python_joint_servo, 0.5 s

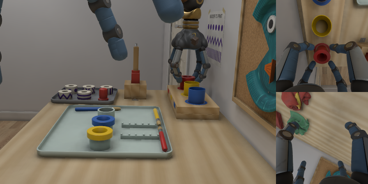R joints 71 40 -93 112 22 -94 -49, 659 -337 270, 33 -17 -93, 18 98 -11, 195, tips 0 -110 179, 109 0 179, 0 109 179, -109 0 179. L joints -2 49 75 49 -49 -73 11, 715 530 86, 0 0 -100, -52 -86 0, 76, tips 0 48 179, 48 0 178, -1 -48 178, -48 0 179. Torso joints 584. Base. Camera 800 -608 296, -23 94 -24, 97 24 2
right.servo_j([1.243, 0.701, -1.615, 1.951, 0.391, -1.638, -0.852])
right.gripper.move(0.195)
right.move_thumb(0.000, -0.110, 0.179)
right.move_index(0.109, 0.000, 0.179)
right.move_middle(0.000, 0.109, 0.179)
right.move_ring(-0.109, 0.000, 0.179)
left.servo_j([-0.042, 0.853, 1.317, 0.858, -0.861, -1.279, 0.196])
left.gripper.move(0.076)
left.move_thumb(0.000, 0.048, 0.179)
left.move_index(0.048, 0.000, 0.178)
left.move_middle(-0.001, -0.048, 0.178)
left.move_ring(-0.048, 0.000, 0.179)
torso.move(0.584)
base.move(0.000, 0.000, 0.000)

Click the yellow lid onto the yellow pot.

left.servo_j([-0.253, 0.830, 1.387, 1.134, -0.822, -1.405, 0.152])
left.gripper.move(0.077)
left.move_thumb(0.000, 0.048, 0.178)
left.move_middle(-0.001, -0.048, 0.179)
left.move_ring(-0.049, 0.000, 0.179)
